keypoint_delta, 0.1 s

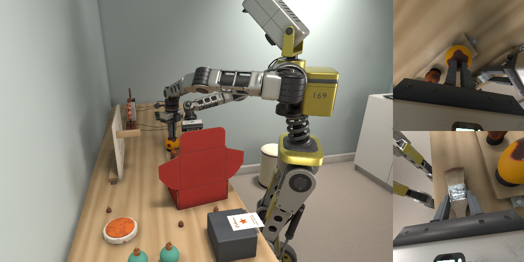R -16 560 1275, 15 71 -69, -98 0 -21, 37. L -126 488 1214, -3 100 3, 65 0 76, 10. Base. Camera 585, 0 36 93, 100 1 0

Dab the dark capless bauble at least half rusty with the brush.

R500500500521500504479500496 L500501500513500515487500485 B500500500
